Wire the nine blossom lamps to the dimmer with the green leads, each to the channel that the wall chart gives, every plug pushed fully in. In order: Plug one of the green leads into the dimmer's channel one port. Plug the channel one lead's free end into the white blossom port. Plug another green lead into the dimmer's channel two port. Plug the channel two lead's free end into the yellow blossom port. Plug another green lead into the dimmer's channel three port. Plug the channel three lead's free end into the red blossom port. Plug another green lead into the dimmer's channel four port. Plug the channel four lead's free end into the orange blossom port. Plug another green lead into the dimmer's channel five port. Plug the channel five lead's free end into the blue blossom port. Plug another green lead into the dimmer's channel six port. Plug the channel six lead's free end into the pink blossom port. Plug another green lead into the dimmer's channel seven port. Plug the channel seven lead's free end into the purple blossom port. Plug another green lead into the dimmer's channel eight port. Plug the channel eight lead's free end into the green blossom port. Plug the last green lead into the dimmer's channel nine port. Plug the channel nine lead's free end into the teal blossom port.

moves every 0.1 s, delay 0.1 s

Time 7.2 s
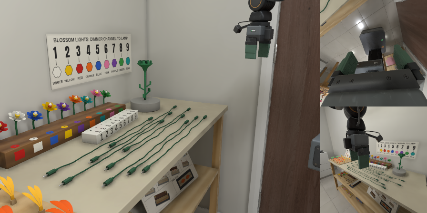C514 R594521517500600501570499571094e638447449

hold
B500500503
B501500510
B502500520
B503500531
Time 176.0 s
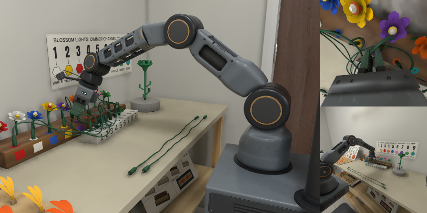C514 R427569497456590494486500599011e520497463

R506499504
R503499502
R501500501
hold
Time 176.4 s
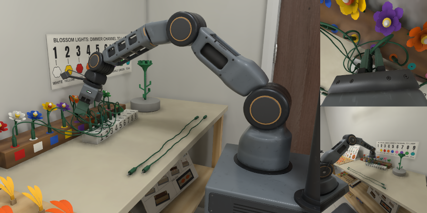C514 R429569498456590494486500599011e521496463

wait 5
R501501500
R501502500
R500503500
R500504500
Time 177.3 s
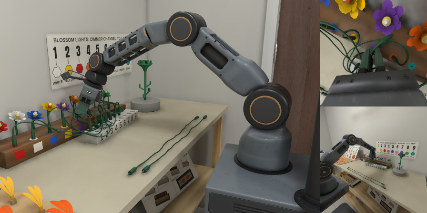C514 R429569498456590494486500599011e521496463

R500504500
R500505500
R500506501
R501507500
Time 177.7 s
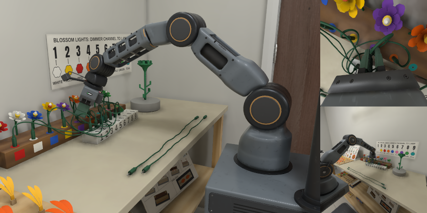C514 R429571498456590494486500599011e520497464

R501506500
R500507500
R500508500
R500509500
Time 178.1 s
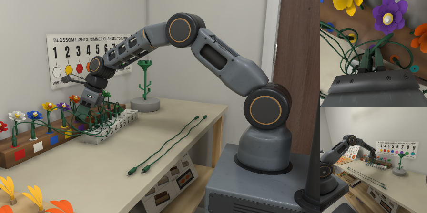C514 R429573498456589494486500599011e520498464

R500509500
R500508500
hold
hold
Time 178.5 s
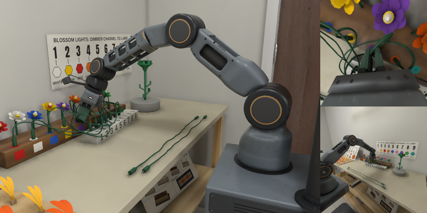C514 R429574498455589494486500599011e520498464

R500504500
R500501500500500498515
R500500500500500498509
R501500500500500499500
hold
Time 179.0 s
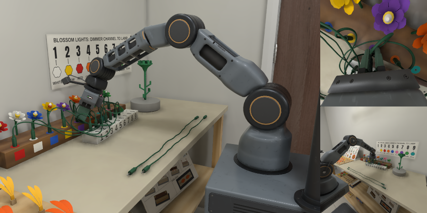C514 R429574498456590494486500599011e520498464

hold
hold
hold
hold
R502494500
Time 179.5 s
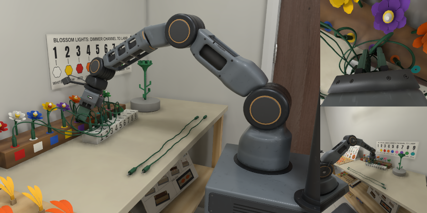C514 R430574498456590494486500599020e520498464

R506487501
R512474503501499498500
R517464505501497495500
R525455507501494492500
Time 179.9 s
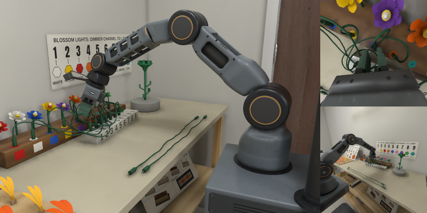C514 R433566499458591494485500599020e524493463

R534453511502492488500
R542459515504489484500
R548469517505487480500
R553483519507486478500
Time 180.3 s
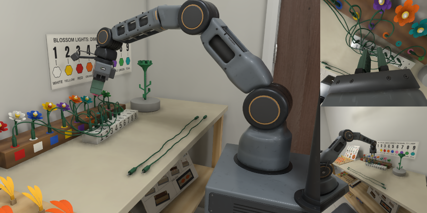C514 R449548504477597494472499596020e531487462

R555495519508486478500
R554505519509486479500
R554511519510485480500
R553515518511486481500
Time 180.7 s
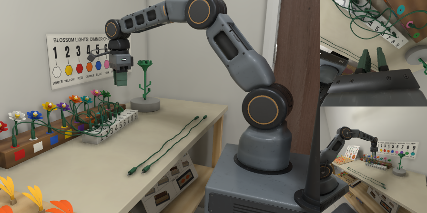C514 R469546511505600503455500589020e535484462

R553518518512486481500
R552521518513486482500
R550522517514486483500
R551523516515487483500
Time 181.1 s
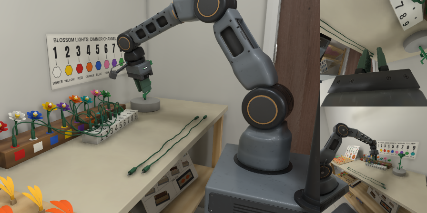C514 R494554520530592526436500577020e542479459

R550523515515487484500
R549524515516486486500
R549524515517486486500
R550524515517487487500
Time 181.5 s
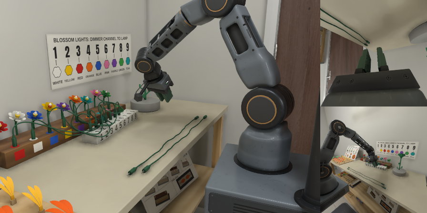C514 R515564526541575552422499563020e546476458

R547523514517487488500
R541520511516488490500
R532517508513490492500
R520515504508493495500
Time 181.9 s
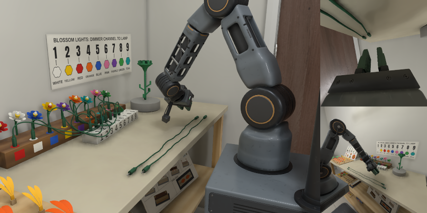C514 R533573532541553575412500548020e547478462

R510512502504496498500
R503507500
hold
R501501500500500499500
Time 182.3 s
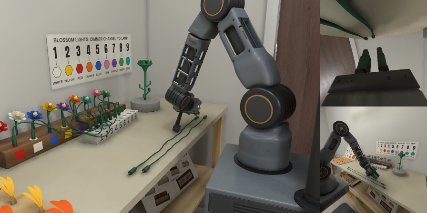C514 R537577533538547579410500543020e546479464

hold
hold
hold
R502501506500501500500
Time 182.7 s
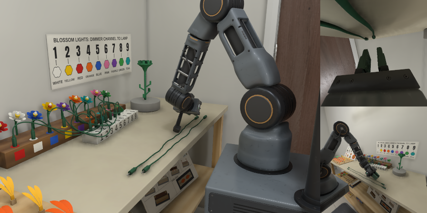C514 R538577533538547580410500543020e545479464

R505503513500502500500
R509506522500503500500
R512509527500503500500
R510513524
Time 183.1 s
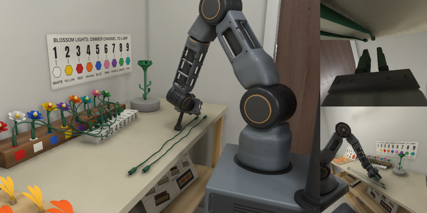C514 R541579541542547578412500547020e545482470

R506516515500501500500
R502514507
R501510502
R501505500
